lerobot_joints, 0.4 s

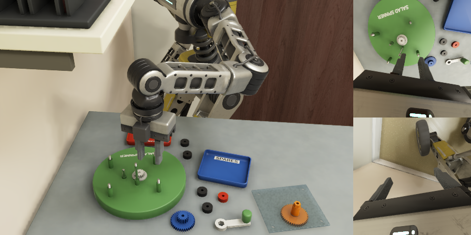R joints -42 9 -1 83 9 -41 0, 42 -272 459, 0 0 -100, 0 100 0, 110. L joints 62 74 -45 76 -102 106 40, 420 533 965, 0 0 -100, -67 74 0, 34. Torso joints 377. Base. Camera 660 1136 1532, -37 -73 -58, -89 45 0
{"right_j1.pos": -41.9, "right_j2.pos": 9.2, "right_j3.pos": -1.4, "right_j4.pos": 82.8, "right_j5.pos": 9.3, "right_j6.pos": -40.8, "right_j7.pos": 0.2, "right_grip.pos": 100, "left_j1.pos": 62.5, "left_j2.pos": 73.7, "left_j3.pos": -44.9, "left_j4.pos": 76.2, "left_j5.pos": -101.9, "left_j6.pos": 106.0, "left_j7.pos": 40.2, "left_grip.pos": 31, "t1.pos": 377.0, "forward.pos": 0.0, "left.pos": 0.0, "turn_left.pos": 0.0}

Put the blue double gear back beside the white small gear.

{"right_j1.pos": -41.9, "right_j2.pos": 9.2, "right_j3.pos": -1.4, "right_j4.pos": 82.8, "right_j5.pos": 9.2, "right_j6.pos": -40.9, "right_j7.pos": 0.2, "right_grip.pos": 100, "left_j1.pos": 64.5, "left_j2.pos": 74.3, "left_j3.pos": -44.8, "left_j4.pos": 57.0, "left_j5.pos": -107.1, "left_j6.pos": 103.0, "left_j7.pos": 33.6, "left_grip.pos": 31, "t1.pos": 377.0, "forward.pos": 0.0, "left.pos": 0.0, "turn_left.pos": 0.0}
